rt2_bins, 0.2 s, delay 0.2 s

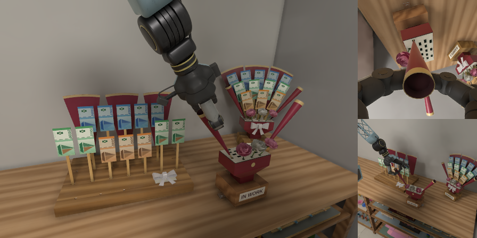R 588 -109 310, 5 -58 -82, 92 -30 26, 8, tips 0 -19 156, 30 94 176, 0 12 157, -30 94 176. Base. Camera 188 232 490, 82 -47 -33, -49 -87 3

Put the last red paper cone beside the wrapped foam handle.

0 128 127 129 128 128 128 243 128 124 128 128 128 128 128 133 129 128 128 128 128 128 128
